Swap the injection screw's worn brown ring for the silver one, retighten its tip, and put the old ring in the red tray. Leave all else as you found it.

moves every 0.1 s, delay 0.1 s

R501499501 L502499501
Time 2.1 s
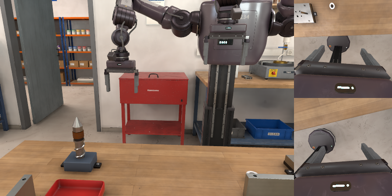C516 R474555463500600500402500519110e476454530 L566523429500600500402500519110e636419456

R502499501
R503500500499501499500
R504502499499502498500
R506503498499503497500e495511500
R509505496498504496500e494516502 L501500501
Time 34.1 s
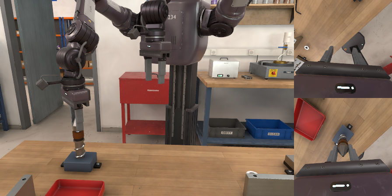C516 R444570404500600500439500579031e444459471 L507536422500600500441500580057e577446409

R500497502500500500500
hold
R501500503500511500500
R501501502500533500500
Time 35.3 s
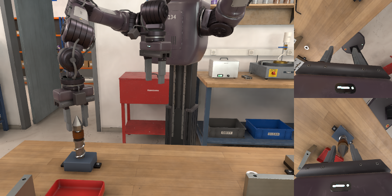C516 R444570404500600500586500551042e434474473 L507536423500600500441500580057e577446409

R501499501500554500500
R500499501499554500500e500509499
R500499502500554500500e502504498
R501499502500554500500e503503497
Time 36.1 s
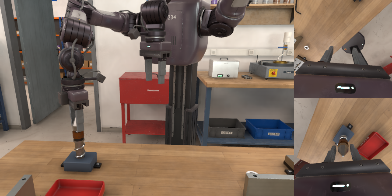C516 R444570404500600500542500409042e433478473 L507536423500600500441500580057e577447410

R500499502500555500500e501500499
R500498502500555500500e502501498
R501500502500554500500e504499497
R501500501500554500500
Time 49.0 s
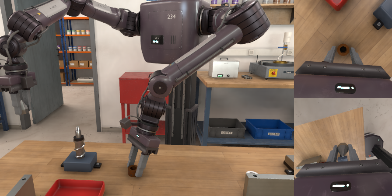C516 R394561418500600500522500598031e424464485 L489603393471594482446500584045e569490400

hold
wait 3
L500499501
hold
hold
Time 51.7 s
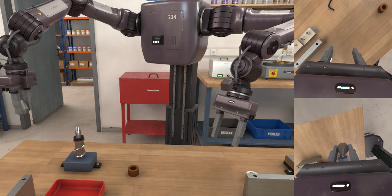C516 R395561418500600500522500598031e424464485 L559574387473594479439500579058e640487433

L550508496500498499500
L540521497e508507521
L527532498500499500500
L514532499
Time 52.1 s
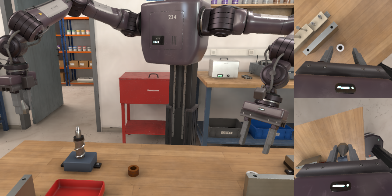C516 R395561418500600500522500598031e425465485 L579581386473594479437500578058e647491450

L505525501e496492487
L501513502e496494489
Le498497494
hold
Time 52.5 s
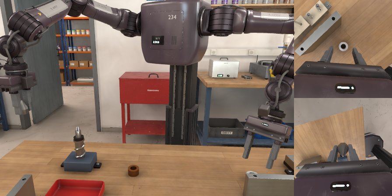C516 R395562418500600500522500598031e425465485 L581590385473594479437499577058e647489448

hold
hold
hold
L498499501
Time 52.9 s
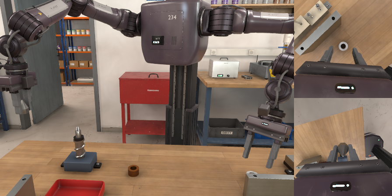C516 R395561418500600500522500598031e425465485 L582590385473594479436500577058e647489448

L497499501
hold
hold
hold
L499507501499500500495
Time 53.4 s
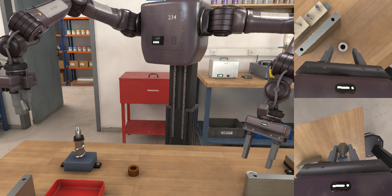C516 R395561418500600500522500598031e425465485 L581590385474594479436500577058e647489447

L497515500
L497521500e490495477
L499524500e488495475
L499520501
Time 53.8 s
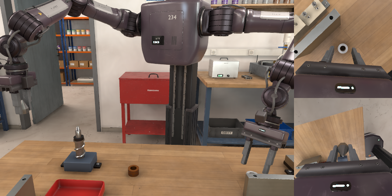C516 R395561418500600500522500598031e425465485 L580598385474594478437500577053e643487440

L499512501
L500505502
hold
hold
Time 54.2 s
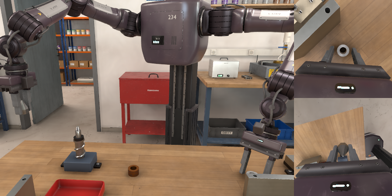C516 R395561418500600500522500598031e424465485 L580603385473594478436500577053e642488437

hold
L500499501500500500460
L500499501500500500460
L500499501500500500460
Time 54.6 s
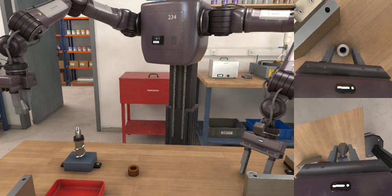C516 R395561418500600500522500598031e424465485 L580603385473594478436500577046e642488437

L500499502500500500460
L500499502500500499468
hold
L500499501500500500500
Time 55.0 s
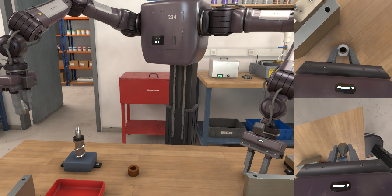C516 R395561418500600500522500598031e424465485 L580603385474594478436500577032e642488437

hold
hold
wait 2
L499488501
L499476501
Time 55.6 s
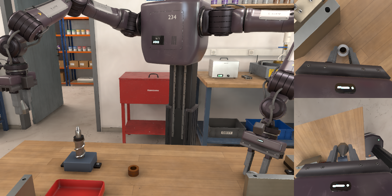C516 R395561418500600500522500598031e424465485 L580603385474594478436500577032e642488437

L500462502
L500452502
L498447502
L495447502
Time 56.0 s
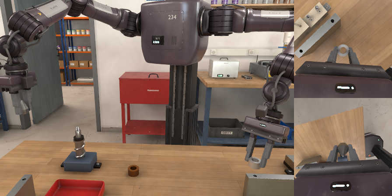C516 R395561418500600500522500598031e424465485 L580585385474594478436500577032e647487448

L487451503
L476456504
L463467506
L453479508500501500500
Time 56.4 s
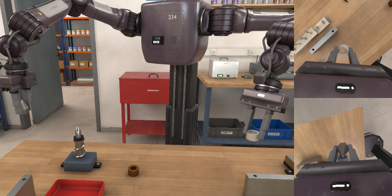C516 R395561418500600500522500598031e425465485 L574566385474594478436500577032e647487449

L448490509
L447496509
L447499509
L448499510500501501500
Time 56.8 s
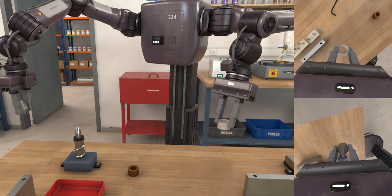C516 R395562418500600500522500598031e424465485 L549561388474594479437500578032e634485426

L448499510e455493458
L448498509
L448498509499501500500
L448499510
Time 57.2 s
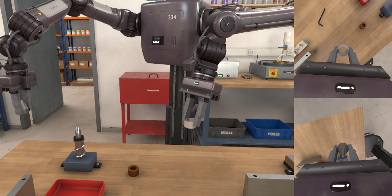C516 R395561418500600500522500598031e424465485 L529561391473594479437500578032e620483413

L448499509
L448499509e442496481
L449499510500501500500e444496487
L449498510e445500492
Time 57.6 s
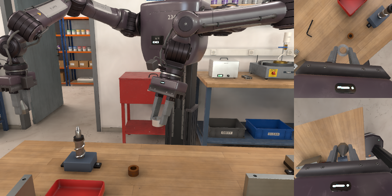C516 R394561418500600500522500598031e424464485 L505561394474594479438500579032e595481401

L449498509500501501500e445501496
L448498509e446499501
L449499509
L450499509499501500500
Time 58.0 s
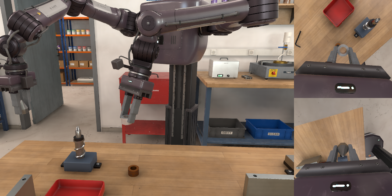C516 R394562418500600500522500598031e424464485 L481561398473594480439500579032e571481399

L449498509
L450499509500501501500
L452499508500501501500e453500520
L457500507
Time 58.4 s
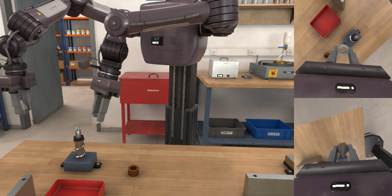C516 R394562418500600500522500598031e424464485 L458561401473594480440500580032e549482404

L471506505
L487512503
L497508500
hold
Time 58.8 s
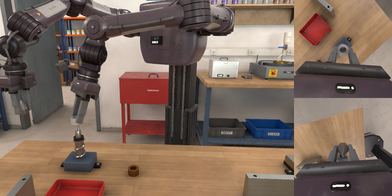C516 R394562419500600500522500598031e424464485 L444564403473594480440500580032e535483411

hold
hold
hold
hold
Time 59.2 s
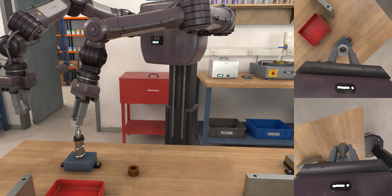C516 R394561418500600500521500598031e424464485 L444565403473594480440500580032e535484412

L503499501
L504499501
L504499500
hold
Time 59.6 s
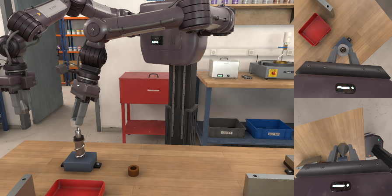C516 R394562418500600500522500598031e424464485 L444565403473594480440500580032e535484411

hold
hold
L502506502
L502513503
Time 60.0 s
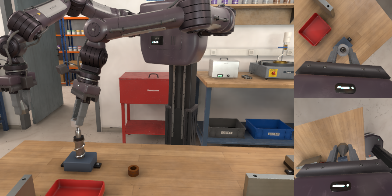C516 R394562418500600500521500598031e424464485 L444565403473594480440500580032e535484411

L502516503
L503515501
L503514501
L502513501
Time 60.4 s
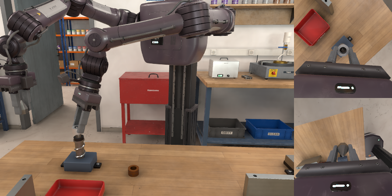C516 R394562418500600500522500598031e424464485 L444574404473594480440500580032e535489412

L502507501
hold
hold
L502500501500500500516
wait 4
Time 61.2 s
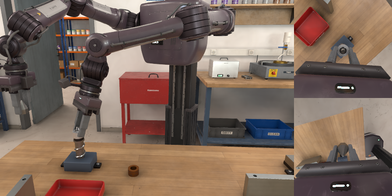C516 R394562418500600500522500598031e424464485 L444576404473594479440500580032e535490412

hold
hold
hold
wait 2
L502489500
